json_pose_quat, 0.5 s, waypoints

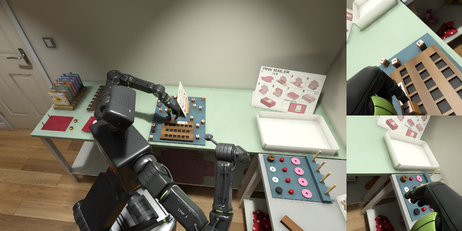R 361 -376 290, 0 0 -100, 100 0 0, 96, tips 15 -12 123, 21 106 124, 4 106 125, -13 107 122, -28 104 102. L 439 151 102, -12 1 -99, -71 70 9, 6, tips 15 -32 124, 15 -61 126, 7 -44 63, -10 -42 56, -22 -42 51. Base. Camera -138 -607 1107, 42 55 -72, 78 -62 -2
{"right": {"position": [0.361, -0.376, 0.290], "rotation": [0.002, -0.707, -0.707, 0.000], "gripper": 0.096, "thumb": [0.015, -0.012, 0.123], "index": [0.021, 0.106, 0.124], "middle": [0.004, 0.106, 0.125], "ring": [-0.013, 0.107, 0.122], "little": [-0.028, 0.104, 0.102]}, "left": {"position": [0.439, 0.151, 0.102], "rotation": [0.052, 0.386, -0.921, -0.025], "gripper": 0.006, "thumb": [0.015, -0.032, 0.124], "index": [0.015, -0.061, 0.126], "middle": [0.007, -0.044, 0.063], "ring": [-0.010, -0.042, 0.056], "little": [-0.022, -0.042, 0.051]}, "base": [0.000, 0.000, 0.000]}

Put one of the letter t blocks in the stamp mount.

{"right": {"position": [0.360, -0.375, 0.291], "rotation": [0.001, -0.707, -0.707, 0.000]}, "left": {"position": [0.441, 0.146, 0.072], "rotation": [0.053, 0.381, -0.923, -0.025], "gripper": 0.000, "thumb": [0.017, -0.045, 0.120], "index": [0.017, -0.048, 0.121], "little": [-0.021, -0.041, 0.052]}}
